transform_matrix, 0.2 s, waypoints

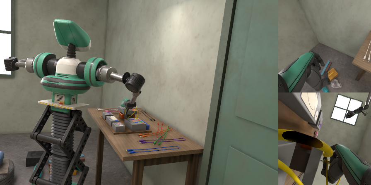R 394 -316 122, 92 -11 -37, 16 98 11, 0, tips 14 36 105, 21 56 108, 7 46 62, -10 44 55, -22 42 50. L 430 353 278, 8 -29 -95, -97 -25 0, 10, tips 18 -29 106, 18 -64 108, 6 -43 74, -10 -40 66, -21 -39 60. Base. Camera -1290 -940 545, 94 31 -16, 32 -94 9
right matrix: -0.349 0.157 0.924 0.394 0.156 0.982 -0.108 -0.316 -0.924 0.107 -0.368 0.122; gripper: 0.000; thumb: 0.014 0.036 0.105; index: 0.021 0.056 0.108; middle: 0.007 0.046 0.062; ring: -0.010 0.044 0.055; little: -0.022 0.042 0.050
left matrix: 0.237 -0.969 0.075 0.430 -0.924 -0.248 -0.290 0.353 0.299 -0.001 -0.954 0.278; gripper: 0.010; thumb: 0.018 -0.029 0.106; index: 0.018 -0.064 0.108; middle: 0.006 -0.043 0.074; ring: -0.010 -0.040 0.066; little: -0.021 -0.039 0.060
base: 0.000 0.000 0.000

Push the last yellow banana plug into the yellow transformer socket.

right matrix: -0.350 0.157 0.923 0.394 0.156 0.982 -0.108 -0.318 -0.924 0.107 -0.368 0.121; thumb: 0.019 0.050 0.098; index: 0.022 0.041 0.099; middle: 0.007 0.045 0.062; little: -0.022 0.042 0.051
left matrix: 0.237 -0.969 0.074 0.430 -0.924 -0.248 -0.290 0.352 0.299 0.000 -0.954 0.278; thumb: 0.018 -0.029 0.107; middle: 0.006 -0.044 0.074; little: -0.022 -0.039 0.060
